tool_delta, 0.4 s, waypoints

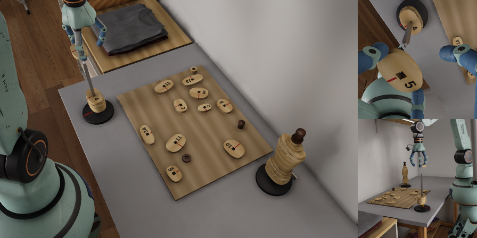R -266 634 755, -1 100 -2, 86 0 -50, 72, tips 0 -47 146, 34 19 146, -40 24 147. Base. Camera 961, 2 80 60, 100 -2 0

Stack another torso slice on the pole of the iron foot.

R502498508500500500485t500505499i500500500m505494499
